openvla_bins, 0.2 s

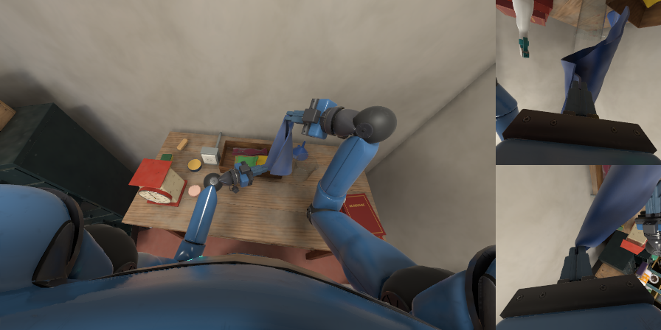R 136 -151 516, -55 -31 78, -25 95 20, 5. L 70 15 714, 91 -24 33, -38 -77 51, 3. Base. Camera 885, 0 -56 -83

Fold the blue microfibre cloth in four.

128 130 128 128 128 128 13 122 126 125 129 123 131 10 128 128 128
